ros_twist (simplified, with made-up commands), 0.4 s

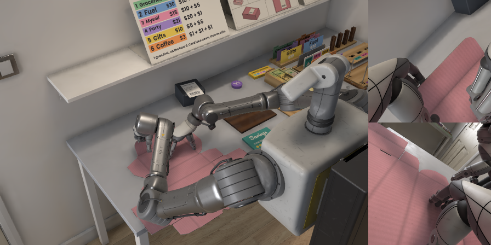R 631 39 16, 1 3 -100, 24 97 3, 104, tips 9 -10 133, 25 112 135, 6 114 136, -11 113 131. L 728 151 46, -2 1 -100, -97 24 2, 33, tips 14 -16 125, 16 -85 127, 7 -47 80, -11 -43 71. Base. Camera -405 729 1198, 64 -44 -63, -58 -81 -3

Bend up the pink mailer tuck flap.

right_twist: {linear: {x: 0.000, y: 0.000, z: 0.000}, angular: {x: 0.00, y: 0.00, z: 0.00}}
right_gripper: {position: 0.104}
right_thumb: {thumb_x: 0.000, thumb_y: 0.000, thumb_z: 0.000}
right_index: {index_x: 0.000, index_y: 0.000, index_z: 0.000}
right_middle: {middle_x: 0.000, middle_y: 0.000, middle_z: 0.000}
right_ring: {ring_x: 0.000, ring_y: 0.000, ring_z: 0.000}
left_twist: {linear: {x: -0.112, y: 0.017, z: -0.007}, angular: {x: -0.01, y: -0.08, z: -0.02}}
left_gripper: {position: 0.031}
left_thumb: {thumb_x: 0.000, thumb_y: 0.000, thumb_z: 0.000}
left_index: {index_x: 0.000, index_y: -0.003, index_z: -0.001}
left_middle: {middle_x: 0.000, middle_y: 0.000, middle_z: 0.000}
left_ring: {ring_x: 0.000, ring_y: 0.000, ring_z: 0.000}
cmd_vel: {linear: {x: 0.000, y: 0.000}, angular: {z: 0.000}}
